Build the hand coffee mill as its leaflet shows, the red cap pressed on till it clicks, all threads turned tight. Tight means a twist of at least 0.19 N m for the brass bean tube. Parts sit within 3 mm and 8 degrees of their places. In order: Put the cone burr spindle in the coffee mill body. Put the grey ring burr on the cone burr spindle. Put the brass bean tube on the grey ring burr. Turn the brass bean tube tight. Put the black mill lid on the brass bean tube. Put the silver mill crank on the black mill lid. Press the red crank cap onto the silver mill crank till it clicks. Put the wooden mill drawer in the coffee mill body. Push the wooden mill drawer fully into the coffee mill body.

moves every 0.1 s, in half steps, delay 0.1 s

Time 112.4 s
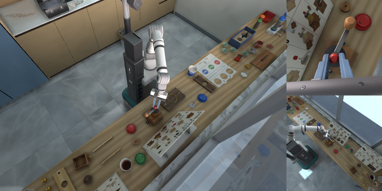C559 R522753377484588455406500534020e522686493

R498526494
R500526500
R501528502
R500536500
R500542500
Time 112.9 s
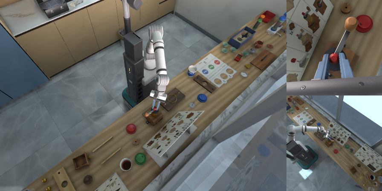C559 R522756376484587453406501534021e522686493

R499538498
hold
hold
R500520500
R500508500
R499496498
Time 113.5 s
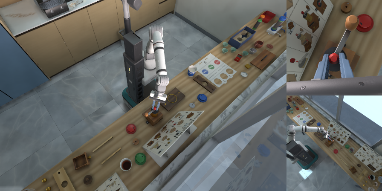C559 R522757376484587453406501534020e522686493

R500488500
R500486500
hold
hold
hold
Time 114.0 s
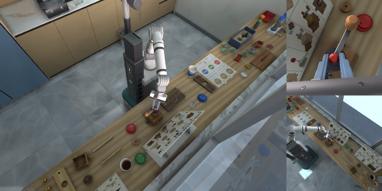C559 R521755376484588455406500534020e522686492

R501500502
R501504502
R501508502
R500510500
hold
R498504501502500499516
hold
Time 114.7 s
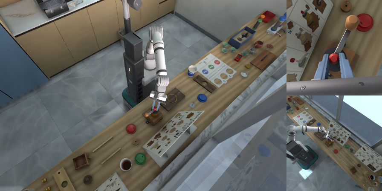C559 R522757376484588455406500534020e522686492

hold
hold
hold
hold
R500476500500500500540
R496454501500508500540
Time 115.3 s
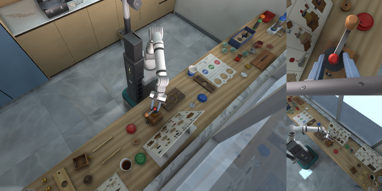C559 R521757376484588455406500534036e522686492

R473436506503534498540
R447434511507564496540
R427442513506580494540
R421454515505582497533
R431468515502568499500
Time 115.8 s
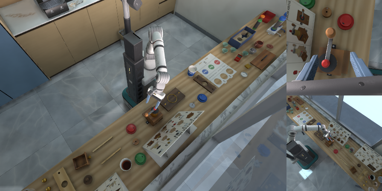C559 R508741379469590471435502576079e521688488

R449480510501548502500
R474490508501524502500
R489498502
R498500501500502500500
hold
